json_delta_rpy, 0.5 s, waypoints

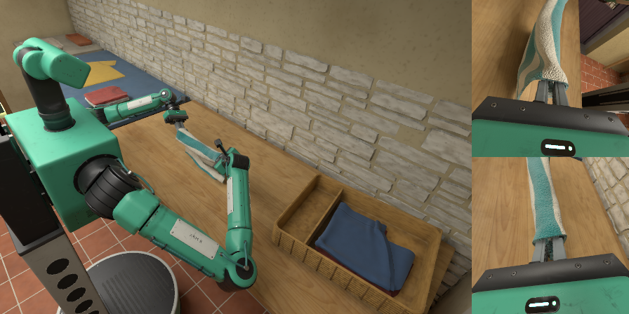R 550 -126 164, 28 80 -53, 88 0 47, 9. L 544 129 166, -20 -80 -57, -94 0 33, 8. Base. Camera -72 -829 915, 56 55 -62, 72 -70 4

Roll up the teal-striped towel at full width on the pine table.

{"right": {"position": {"x": 60.7, "y": 5.3, "z": -35.6}, "rotation": {"roll": -0.2, "pitch": -0.3, "yaw": -0.2}, "grip": 0.05}, "left": {"position": {"x": 60.7, "y": 7.4, "z": -37.0}, "rotation": {"roll": 1.5, "pitch": -0.1, "yaw": 0.3}, "grip": 0.00}, "base": {"forward": 0.0, "left": 0.2, "turn_left": 0.0}}
